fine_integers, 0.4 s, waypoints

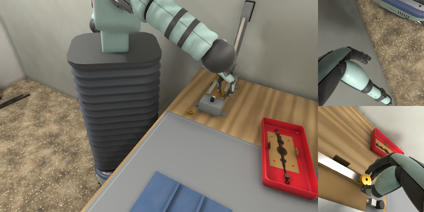R 419 -229 839, -1 0 -100, 59 -81 0, 20, tips 10 23 104, 20 58 105, 5 54 104. L -102 383 500, -68 30 -67, -70 0 71, 81, tips 13 10 103, 18 -89 104, 3 -89 105. Base. Camera -2 -906 1366, 15 75 -64, 98 -17 3
41906,-22879,83924,-29856,-9705,124,1999,1000,2319,10424,1963,5759,10541,480,5399,10438,-10249,38299,50010,17157,-19436,-10526,8060,1272,1028,10333,1780,-8899,10427,344,-8949,10526,0,0,0

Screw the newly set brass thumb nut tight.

42013,-22868,83906,-29866,-9704,92,3153,1325,1615,10430,1968,6095,10544,482,5987,10439,-10239,38307,50004,17157,-19435,-10524,8060,1268,1027,10333,1784,-8897,10428,344,-8946,10526,12,-1,1
